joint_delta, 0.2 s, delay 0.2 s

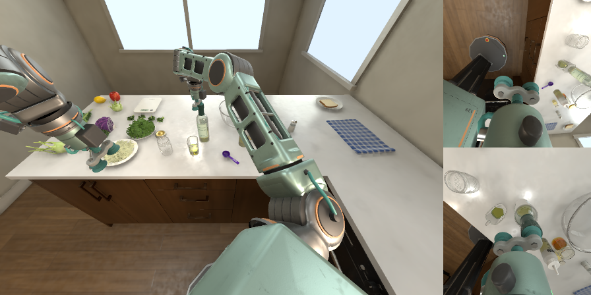R joints 121 20 16 46 59 -62 95, 662 -444 1159, 3 0 -100, 35 -94 1, 0. L joints 144 4 66 89 57 -56 38, 457 -23 1292, -3 -15 -99, 55 -83 11, 40. Torso joints 761. Camera 101 -53 1564, 49 -49 -72, -71 -71 0

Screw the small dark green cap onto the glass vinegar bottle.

R441488487413505435584500 T499
